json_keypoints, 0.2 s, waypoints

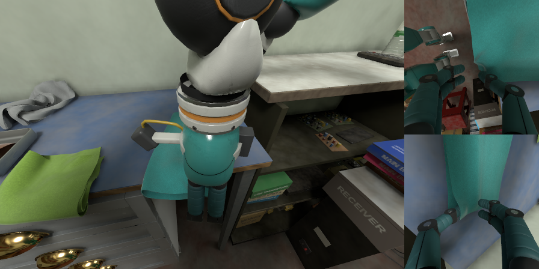R 527 -100 850, 14 49 -86, 19 84 51, 26, tips 0 -23 146, 12 20 146, -12 20 146. L 303 -49 833, 1 0 -100, 95 -31 1, 24, tips 0 21 145, 12 -20 146, -12 -20 147. Base. Head -11 40. Camera 191 -16 1053, 75 -15 -65, -20 -98 0
{"right": {"points": [510.7, -159.7, 953.5, 523.0, -119.8, 838.7, 531.6, -81.1, 862.3], "thumb": [0.0, -23.5, 145.6], "index": [11.5, 20.0, 146.2], "middle": [-11.5, 19.7, 146.3]}, "left": {"points": [301.7, -48.1, 952.6, 323.8, -55.6, 832.8, 281.9, -41.7, 832.4], "thumb": [0.0, 21.2, 145.3], "index": [11.5, -20.4, 146.1], "middle": [-11.5, -19.7, 146.8]}, "base": [0.0, 0.0, 0.000], "head": [-0.200, 0.702]}

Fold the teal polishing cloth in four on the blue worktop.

{"right": {"points": [510.6, -168.8, 957.2, 521.7, -133.5, 839.6, 532.2, -86.4, 868.2], "thumb": [0.0, -33.8, 148.3], "index": [11.5, 19.9, 146.2], "middle": [-11.5, 19.5, 146.4]}, "left": {"points": [292.2, -46.2, 956.3, 314.5, -53.6, 836.5, 272.3, -39.6, 836.1], "thumb": [0.0, 21.6, 145.3], "index": [11.5, -20.9, 146.1], "middle": [-11.5, -19.8, 146.7]}, "base": [0.1, -0.1, 0.000]}
